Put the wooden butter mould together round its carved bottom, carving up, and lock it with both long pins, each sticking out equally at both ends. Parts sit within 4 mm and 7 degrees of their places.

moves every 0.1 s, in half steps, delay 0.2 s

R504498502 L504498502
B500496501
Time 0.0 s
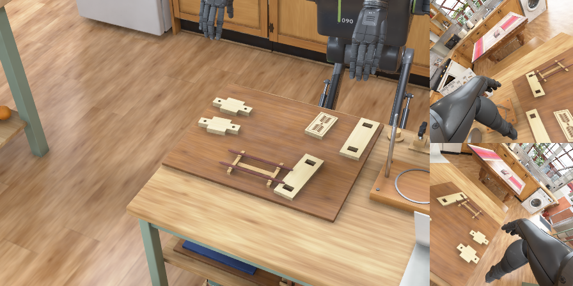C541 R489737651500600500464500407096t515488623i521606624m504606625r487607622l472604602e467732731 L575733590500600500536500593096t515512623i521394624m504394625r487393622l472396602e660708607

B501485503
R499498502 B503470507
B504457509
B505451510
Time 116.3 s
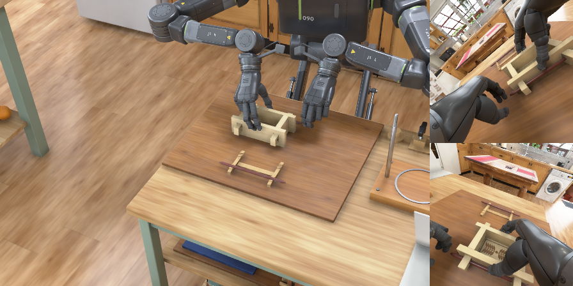C541 R515796617533593482453500412077t515500625i524593626m507593625r490540566l478539559e444755690 L550800616493599488546514587016t515469625i524437626m507438626r490459566l478461560e639765614

Rm499490499 L487464396505500498500e502466495
L472474396505500498500e478478490
L457484398505500498500e458484486
L447492402506500496500e439488484
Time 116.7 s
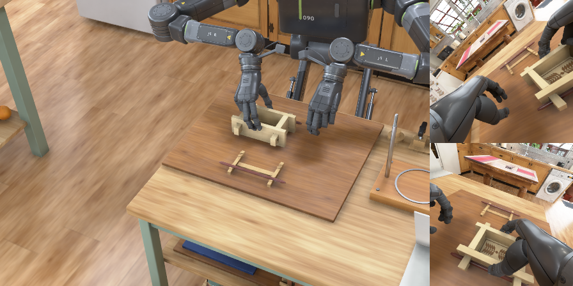C541 R515796617533593482453500412077t515500624i524592625m506592625r490540566l478539559e444755691 L551793598496600491547510588017t515469625i524437626m507437626r490459566l478461560e643758614

L439496405505498498500e425490487
Rm500491499 L429498412505498498500e411490489
L422500420503500497500e400490493
L417504431503500497500e392490498
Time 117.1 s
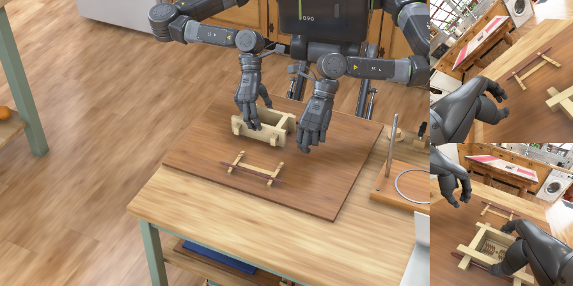C541 R515796617533593482453500412077t515500624i523592625m506592625r490540566l478539559e444755691 L541791578498600496547504588017t515469625i524437626m507437626r490459566l478461560e632755611

Ri500490501 L420510439503500499500e395492506
Rt500521499 L447524461
Rm500491499 L474534484
L496528498
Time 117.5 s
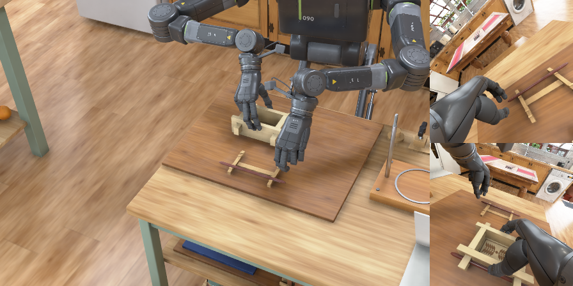C541 R515796617533593482453500412077t515500624i524592625m506592625r490540566l478539559e444755690 L526792563500600500547500589017t515469625i524437626m507437626r490459566l478461560e612753610

Rt500521500
hold
Rm501490500
hold
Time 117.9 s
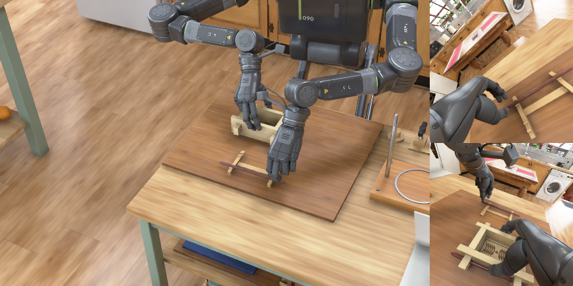C541 R515796617533593482453500412077t515501624i524593625m506593625r490540566l478539559e444755691 L522797560500600500547500588017t515469625i524437626m507437626r490459566l478461560e608755611

hold
L501498503501500498500
L501500503
Rm499490500 L501512503
L504526502
L504532502
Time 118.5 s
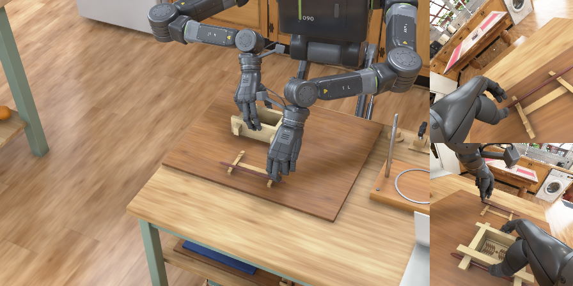C541 R515796617533593482453500412077t515501624i524593625m507593625r490540566l478539559e444755691 L522797560501600500547500588017t515469625i524437626m507437626r490459566l478461560e607755611

Rm500489499 L504530502
Rt501521501i499489501 L502518501
hold
hold
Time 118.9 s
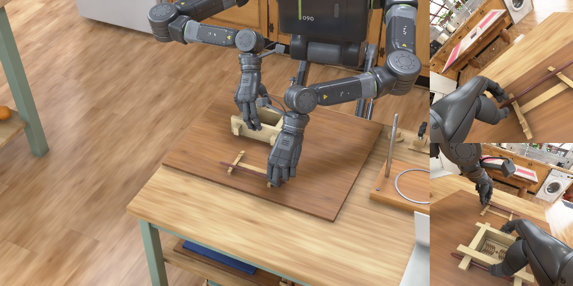C541 R515796617533593482453500412077t515501624i524593625m506593626r490540566l478539559e444755691 L522802560501600500546500589017t515469625i524437626m507437626r490459566l478461560e608758612

Ri499489500 Lt500496500i499505500m500504500
Lt500494500i499507500m500506500
Lt500494500i499507500m500506500
Lt500494499i500508499m500506499
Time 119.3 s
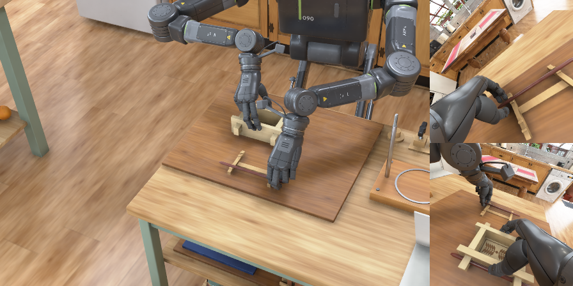C541 R515795617533593482453500412077t515500625i524592625m507593625r490540566l478539559e444755691 L522804560501600500547500589014t515468625i524440626m507439626r490459566l478461560e608759612

Lt500495500i500507499m500506500
Rm499490499 Lt500500499i500502499m500506500
Lt500494498i499504498m499501499
Lt501489496i499504498m499502497r500500497l501500498
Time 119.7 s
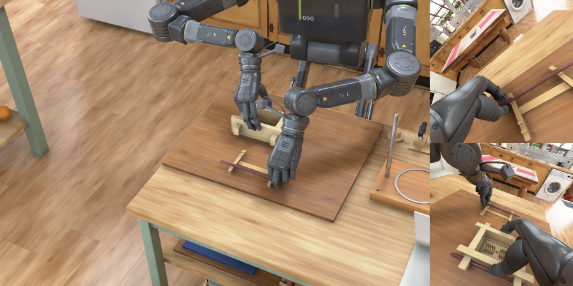C541 R515796617533593482453500412077t515500625i524592625m507593625r490540566l478539559e444755691 L522804560501600500547500589005t515465625i524445626m507444626r490459566l478461560e608759612

Rt502522500 Lt501487496i499505498
Lt501489497m500503498r500500497l501500497
Lm500504498r500500497
Lt502491497l501500498
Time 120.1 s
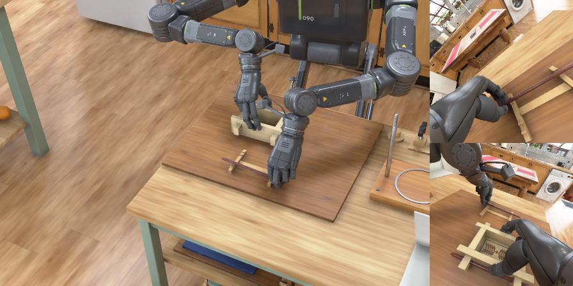C541 R515796617533593482453500412077t515500625i524592625m506593625r490540566l478539559e444755691 L522804560501600500547500589003t515464624i524446626m506444625r490459564l479461558e608759612

Rm500490499 Lr500500497l500500498
hold
L503490503r500499497l500500498
L503480503
L502470501r500499497l500499498
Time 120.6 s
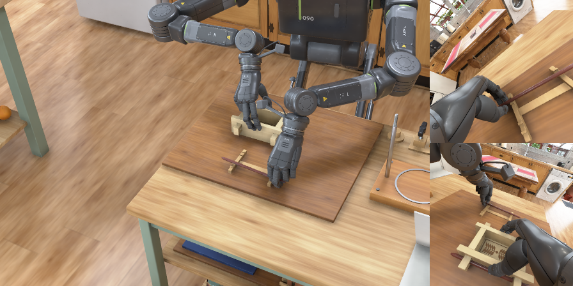C541 R515796617533593482453500412077t515500625i524592625m506593625r490540566l478539559e444755691 L522804560501600500547500589003t515464624i524446626m507444625r490460560l479460555e608759612

L503464499
Rm500490499 L502468501
Lr499499499l500499499
hold
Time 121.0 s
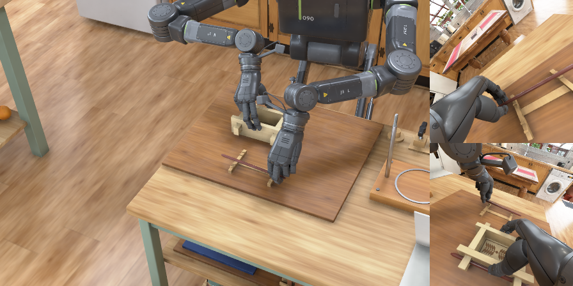C541 R515796617533593482453500412077t515500625i524592625m506593625r490540566l478539559e444755691 L522800561501600500547500588003t515464624i524446626m507445625r490459557l479460553e608757612

hold
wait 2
L515498505503498499500
L534500508505498498500
Rt501522499i499490501m500490499 L558502512511498494500e543496493
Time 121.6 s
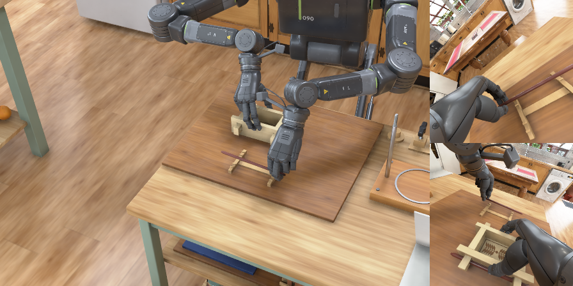C541 R515796617533593482453500412077t515500625i524592625m506593625r490540566l478539559e444755691 L522798561501600500547500589003t515464624i524446626m507445625r489458556l478459552e608756611

L573504517514498493500e553496493
L582504518515496491500e559496495
L583504519516496489500
Ri500489501 L583506519517498490500
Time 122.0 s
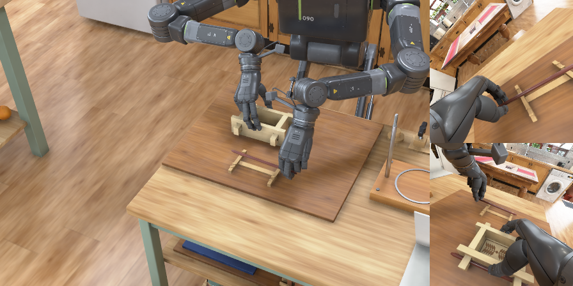C541 R515796617533593482453500412077t515501624i524593625m506593625r490540566l478539559e444755691 L532798563504600506545493589003t515464624i524446626m507445625r489458556l478459552e615755610

L583504519517498490500
L583506519517496490500
Rt501522500 L583504521516496489500
L578506521515496491500
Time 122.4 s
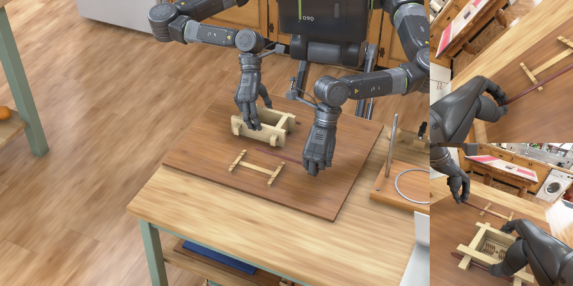C541 R515796617533593482453500412077t515501624i524593626m506593625r490540566l478539559e444755691 L549800567510598517542480588003t515464624i524446626m507445625r489458556l478459552e627756610

Ri499489500 L571504522515498491500
Rm500489499 L540502524511498494500
L509500524
L495498517
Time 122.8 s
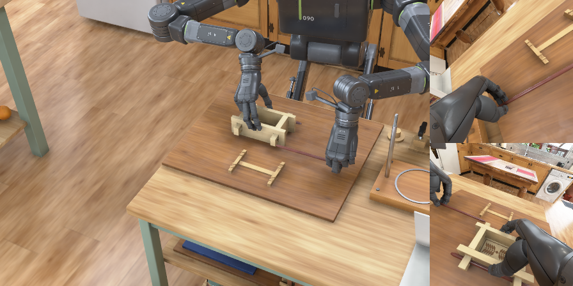C541 R515796617533593482453500412077t515501624i524593626m506593625r490540566l478539559e444755691 L564801571516595527538469587003t515464624i524446626m507445625r489458556l478459552e638756612

L496498509
Rt501522501
Rm500489500
hold
